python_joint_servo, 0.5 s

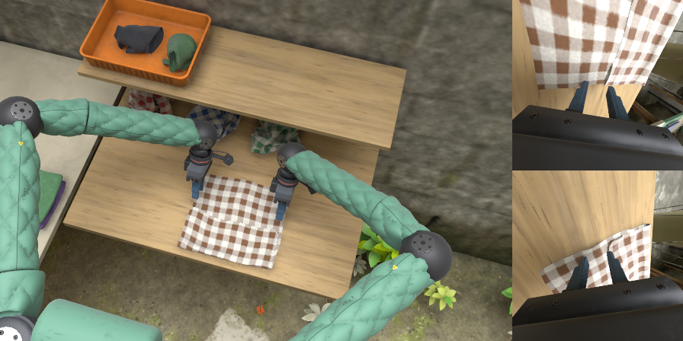R joints 98 40 -118 100 114 -81 142, 701 -196 48, -43 0 -90, -90 -1 43, 34. L joints 101 27 -122 98 121 -74 -33, 697 71 48, -44 0 -90, -90 -1 44, 34. Torso joints 648. Base. Camera -19 -317 1705, 45 12 -89, 28 -96 1
right.servo_j([1.709, 0.697, -2.055, 1.742, 1.985, -1.420, 2.470])
right.gripper.move(0.034)
left.servo_j([1.763, 0.475, -2.133, 1.702, 2.113, -1.297, -0.575])
left.gripper.move(0.034)
torso.move(0.648)
base.move(0.000, 0.000, 0.000)

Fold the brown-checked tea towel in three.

right.servo_j([1.732, 0.676, -2.062, 1.716, 1.780, -1.263, 2.513])
right.gripper.move(0.040)
left.servo_j([1.806, 0.454, -2.166, 1.689, 1.905, -1.139, -0.510])
left.gripper.move(0.040)
